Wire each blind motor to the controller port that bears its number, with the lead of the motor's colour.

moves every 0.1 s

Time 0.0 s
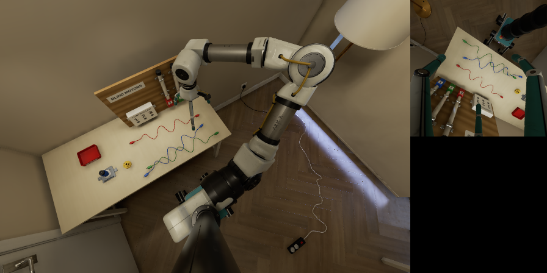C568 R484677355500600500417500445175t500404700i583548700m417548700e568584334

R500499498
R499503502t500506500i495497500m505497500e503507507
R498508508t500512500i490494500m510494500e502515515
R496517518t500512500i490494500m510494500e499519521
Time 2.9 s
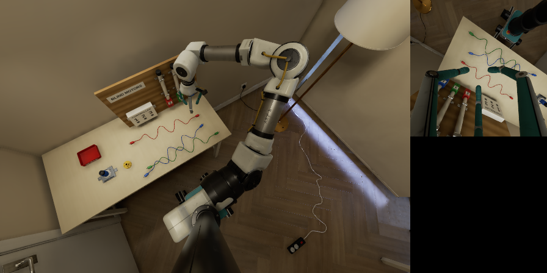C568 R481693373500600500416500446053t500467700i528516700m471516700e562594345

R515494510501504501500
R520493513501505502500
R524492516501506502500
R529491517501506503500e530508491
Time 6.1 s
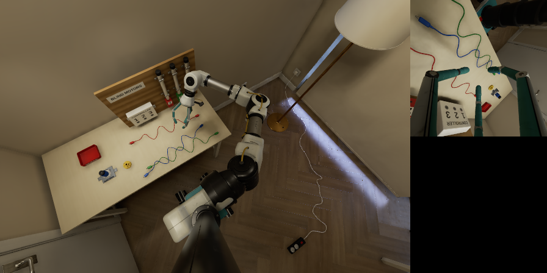C568 R461731363473584453449446433053t500467700i528516700m471516700e561677363

R476491491510474483500e431472521
R481485497512476481500e432467516
R486482502514479478500e432459512
R493488507517489473500e437457507
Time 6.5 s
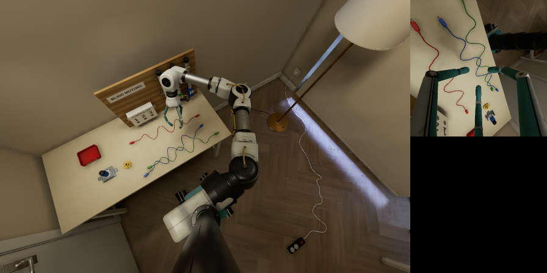C568 R456728362506592460462465414053t500467700i528516700m471516700e538666369

R502501513521502470500e448462502
R510510519525513470500e456468499
R516513524529518472500e463472497
R519509527531519475500e468474496
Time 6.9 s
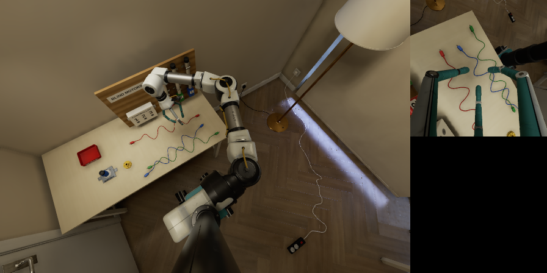C568 R461730370537591483450504414053t500467700i528516700m471516700e522654370

R520503530532518478500e470473495
R519497531532517481500e473473493
R519492532532516483500e475474492
R518488532531514486500e478479493
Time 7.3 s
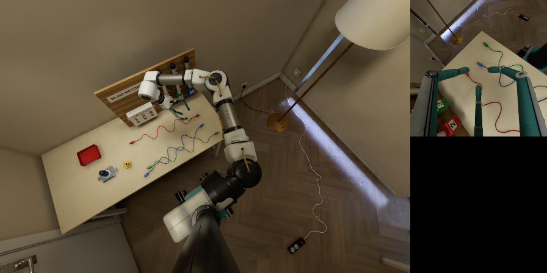C568 R468730381555583503440542432053t500467700i528516700m471516700e512644368

R517484531529512488500e481481493
R514482528526509490500e482483493
R511484522523506491500e482484492
R506485517519503493500e484485492
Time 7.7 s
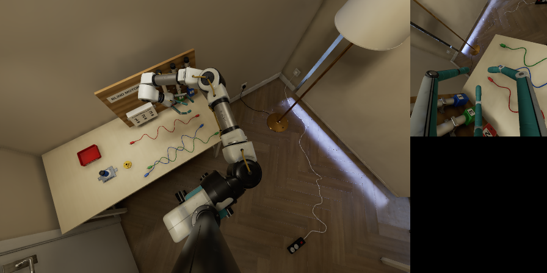C568 R475724394569569522441571462053t500467700i528516700m471516700e506638365

R504486513515500494500e485488493
R502489508511499495500e487492494
R501491505508498495500e489495495
R500493503506498497500e491495496
